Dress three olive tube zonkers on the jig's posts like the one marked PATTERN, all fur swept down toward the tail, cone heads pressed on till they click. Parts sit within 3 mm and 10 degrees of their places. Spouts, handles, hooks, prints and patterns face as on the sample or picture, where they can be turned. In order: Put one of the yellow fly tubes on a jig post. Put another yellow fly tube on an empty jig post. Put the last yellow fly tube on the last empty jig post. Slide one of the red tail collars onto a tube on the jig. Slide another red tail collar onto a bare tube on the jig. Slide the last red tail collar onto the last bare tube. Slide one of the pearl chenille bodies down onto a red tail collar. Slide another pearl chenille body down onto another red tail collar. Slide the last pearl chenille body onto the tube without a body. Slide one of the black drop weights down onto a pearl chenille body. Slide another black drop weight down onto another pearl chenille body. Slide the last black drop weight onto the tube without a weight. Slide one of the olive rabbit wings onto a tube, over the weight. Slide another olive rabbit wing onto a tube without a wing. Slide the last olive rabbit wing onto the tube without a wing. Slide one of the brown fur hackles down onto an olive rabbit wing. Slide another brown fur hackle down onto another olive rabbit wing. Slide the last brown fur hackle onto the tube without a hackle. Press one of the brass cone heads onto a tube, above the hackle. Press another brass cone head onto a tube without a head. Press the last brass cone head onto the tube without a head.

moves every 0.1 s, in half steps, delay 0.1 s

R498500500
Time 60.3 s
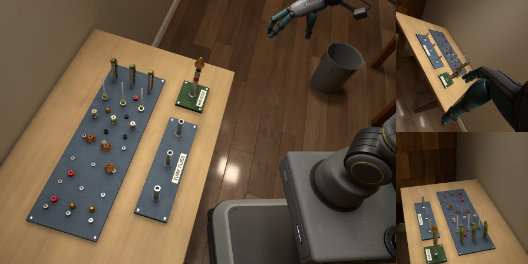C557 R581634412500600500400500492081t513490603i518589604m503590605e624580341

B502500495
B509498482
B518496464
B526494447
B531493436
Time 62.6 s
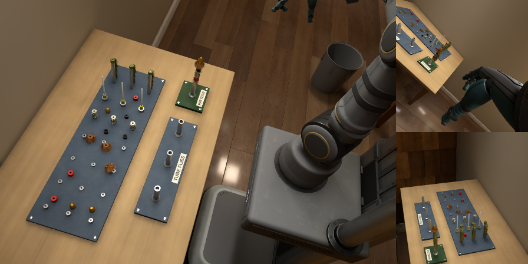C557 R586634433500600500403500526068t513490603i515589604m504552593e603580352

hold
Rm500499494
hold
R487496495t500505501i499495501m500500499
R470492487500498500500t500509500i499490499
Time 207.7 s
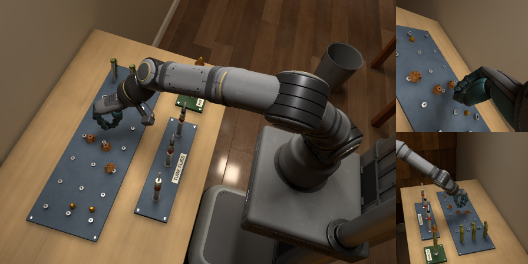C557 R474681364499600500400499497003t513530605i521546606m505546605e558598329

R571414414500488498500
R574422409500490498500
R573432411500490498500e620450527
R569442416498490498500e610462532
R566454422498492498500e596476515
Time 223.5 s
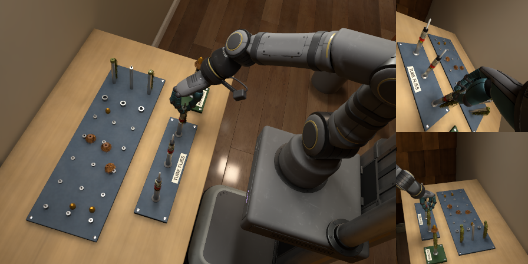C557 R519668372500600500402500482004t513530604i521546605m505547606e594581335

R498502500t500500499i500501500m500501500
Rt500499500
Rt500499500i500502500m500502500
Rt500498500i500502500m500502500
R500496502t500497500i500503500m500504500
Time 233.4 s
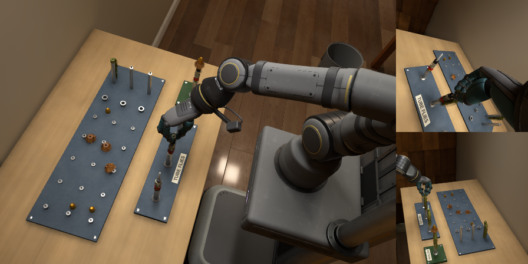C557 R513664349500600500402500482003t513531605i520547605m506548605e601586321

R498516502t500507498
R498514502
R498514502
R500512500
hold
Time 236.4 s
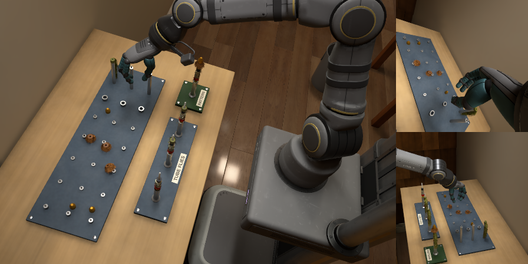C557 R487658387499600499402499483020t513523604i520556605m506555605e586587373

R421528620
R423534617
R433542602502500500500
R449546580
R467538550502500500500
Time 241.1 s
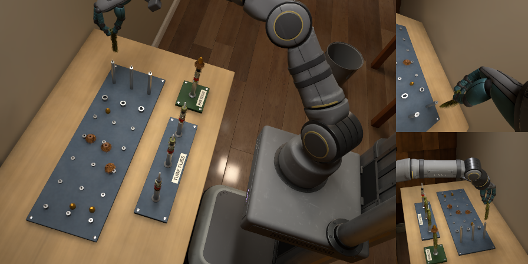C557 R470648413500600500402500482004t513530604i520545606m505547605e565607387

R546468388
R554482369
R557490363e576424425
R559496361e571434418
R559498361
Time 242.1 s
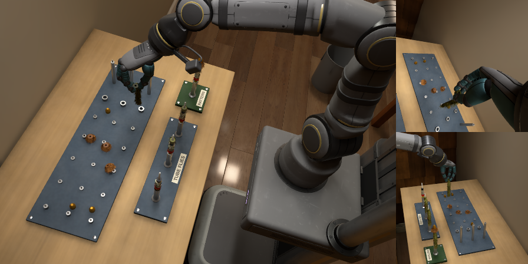C557 R491642362499600500402499482004t513530604i520545606m505547605e590581354

R555512363
R557516365
R556520369
R549530384
R540542405
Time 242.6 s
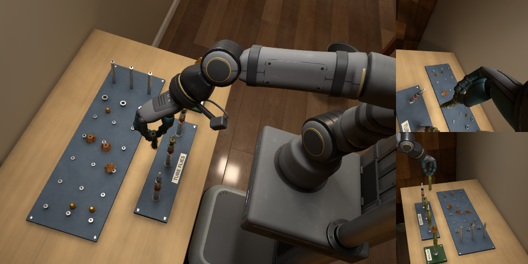C557 R502645335500600500402500482004t513530604i520545606m505547605e601583327

R525554439e523506491
R513560470e504496514
R505546491e494492521
hold
hold
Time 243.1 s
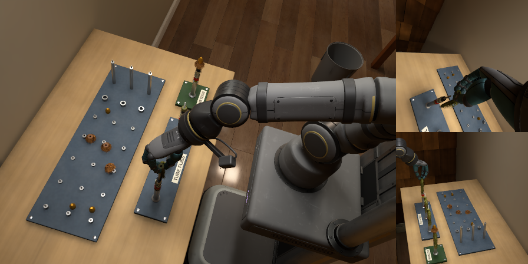C557 R506655325500600500402500482004t513530604i520545606m505547605e606585323

hold
R498500502
hold
R498502500
R500506500
R500512500
R502514500
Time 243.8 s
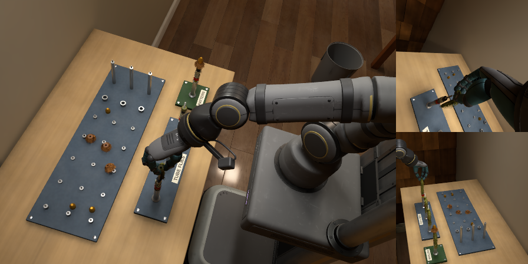C557 R506656324500600500402500482004t513530604i520545606m505547605e606584324

R500514500
R500514500
R498516500
R498516502
R498516502
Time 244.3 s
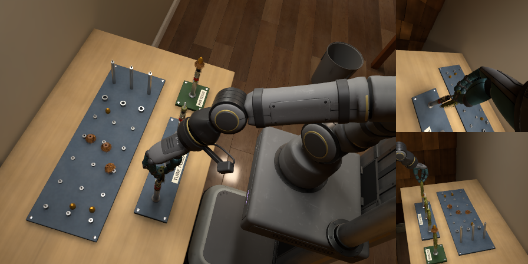C557 R507659324500600500402500482004t513530604i520545606m505547605e605584325

R500514502
R500516502
R500514502
R498516502
R498514502
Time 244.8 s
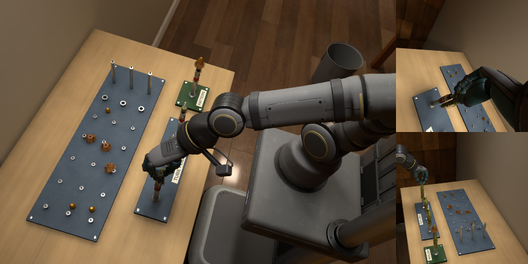C557 R507662324500600500402500482004t513530604i520545606m505547605e603583327

R498516502
R500516502
R500516502
R500516502
R498514502
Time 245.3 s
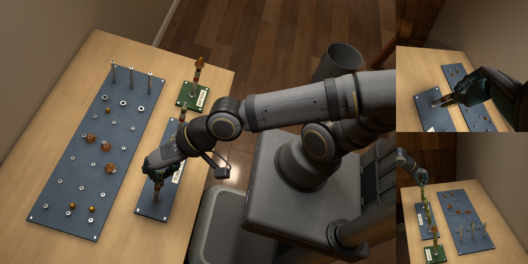C557 R507666324500600500402500482004t513530604i520545606m505547605e601583329

R498512502
hold
hold
hold
hold
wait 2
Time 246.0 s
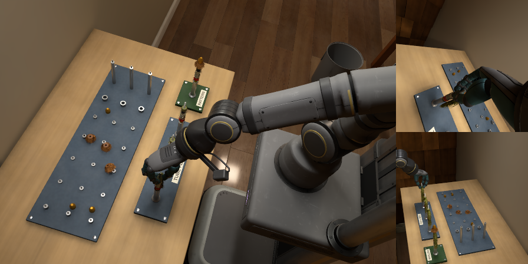C557 R507668324500600500402500482004t513530604i520545606m505547605e600582330

R498502502
hold
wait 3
R500500502t500504499i499497499m500498499
Rt500501500i500499500m500499500
Rt500499500i500501500m500501500
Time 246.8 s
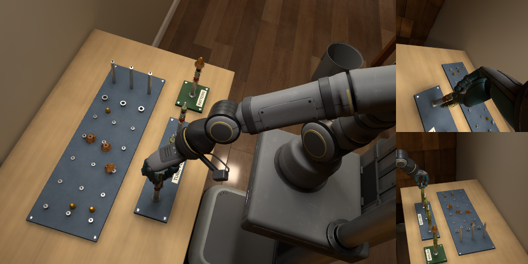C557 R506668324500600500402500482004t513529604i520546606m505547605e600582331

Rt500499500i500502500m500502500
Rt500498500i500502500m500503500
R498498502t500498500i500503500m500503500
R498478502t500492500i500510500m500508500
R498456502t500492500i500512500m500509500
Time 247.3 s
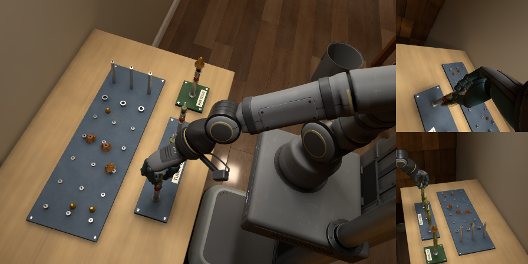C557 R507668324500600500402500482010t512527605i520548606m506550605e600582331

R495438507
R488434515500496500500m500504500
R462458538500488498500
R438488561500480498500
R422516579500472498500
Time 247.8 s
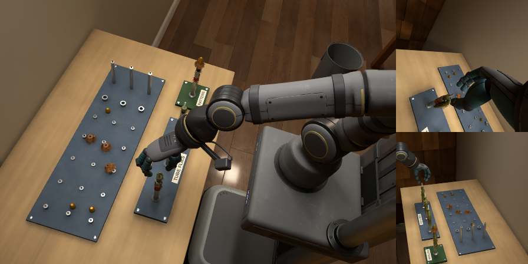C557 R505658326500600500402500480028t512519605i521560606m506559605e602583328

R417528582498468502500
R415540582498462502500
R413554584498460502500
R411574584500456502500
R415588584502456500500
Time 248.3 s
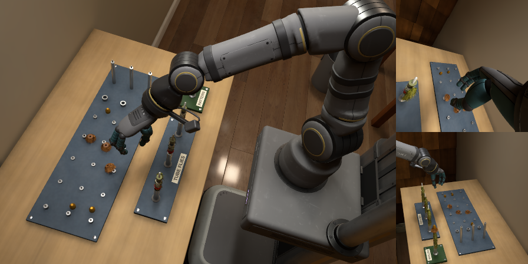C557 R489663341500600499409500459028t512519605i521560606m506560605e583585363

R422598577502456500500
R431606570500460500500
R448606554500466500500
R466596536500474502500
R484570520500484502500
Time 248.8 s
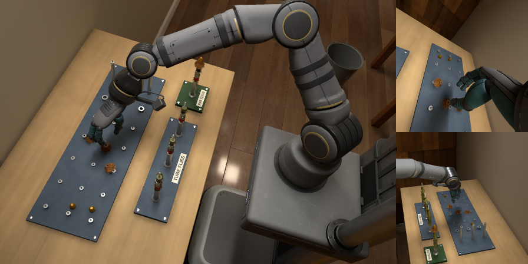C557 R474682356501600500425501434028t512519605i521560606m506560605e563606384

R495540507
hold
hold
hold
hold
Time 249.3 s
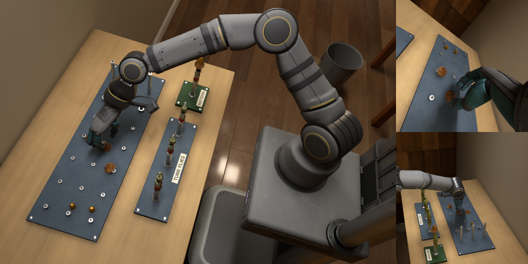C557 R472691358500600500429500429028t512519605i521560606m506560605e559613387

hold
hold
R500498500
R500496500
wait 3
R500502500
R500512500
R498524500500498500500
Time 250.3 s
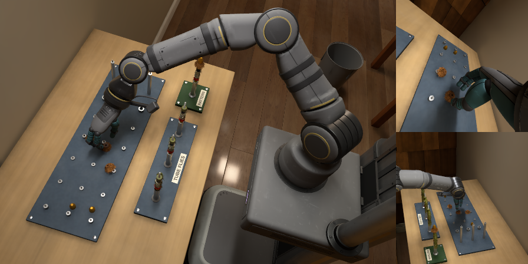C557 R472690358500600500429500429028t512519605i521560606m506560605e560613387

R498532500
R498532500
R500530498
R500524498
R500516500
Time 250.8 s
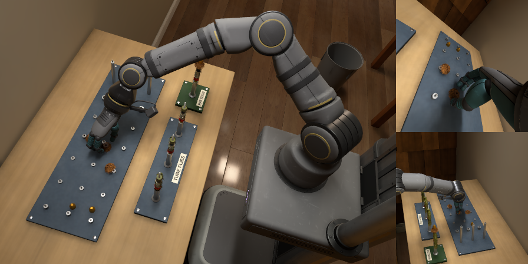C557 R471696358500600500430500429028t512519605i521560606m506560605e558616388

hold
hold
hold
hold
Rt500506500i499493500m500495500
hold
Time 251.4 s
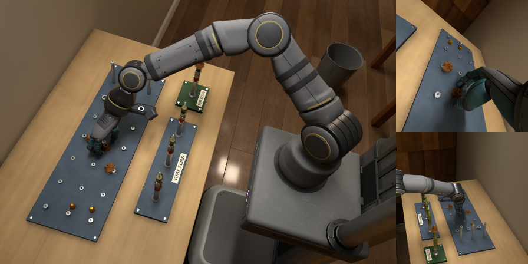C557 R471698358500600500430500429028t512519605i520560606m506560605e557617388

Rt500506500i500493500m500495500
Rt500505500i500493499m500494500
Rt500503500m500495500
Rt501500500i500498500
Rt501506498i499497499m500499499
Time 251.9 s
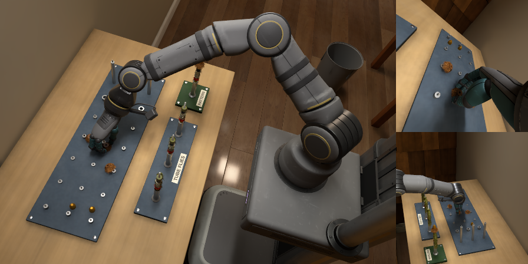C557 R471698358500600500430500429015t512524605i520551606m506552606e557617388

Rt501510497i499496498m500498498
R502488500500502500500
R502468500500504500500i499495499m500497499
R510438497500512500500
R524408495500520500500
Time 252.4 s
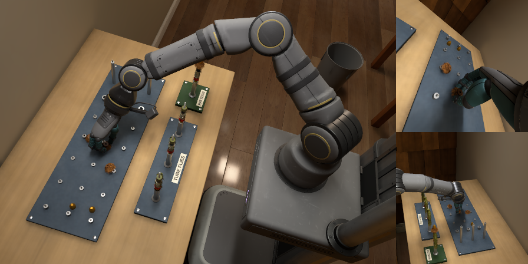C557 R471696358500600500429500430013t512526604i520551606m506552605e558616388

R543388489500528500500
R561382487500536500500
R577386483500540500500
R589394482500544498500
R585414482500538498500
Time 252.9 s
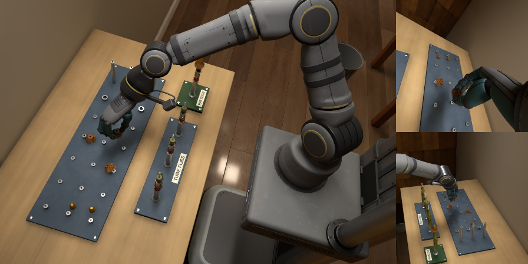C557 R481674356499600500416499446013t512526604i520551606m506552605e571598381

R569440486500530498500
R547462491500520498500
R536474494500514498500
R530476495500510498500
R530478495500510500500
